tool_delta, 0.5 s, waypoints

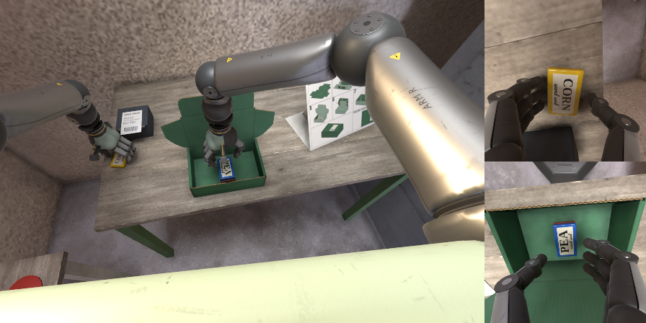R -57 625 402, 1 100 1, -98 1 -19, 57, tips 0 -39 145, 23 36 146, 0 36 147, -23 36 146. L -468 716 465, 0 100 1, -100 0 7, 67, tips 0 43 145, 23 -43 147, 0 -42 146, -23 -42 146. Base. Head -6 58. Camera 1540, 0 85 52, 100 0 0

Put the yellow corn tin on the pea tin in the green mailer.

R481420414493496429497t500503500i500499500m500499500r500500500 L499501504500500500485t500492500i500508500m500508500r500508500 B500500500 E499500
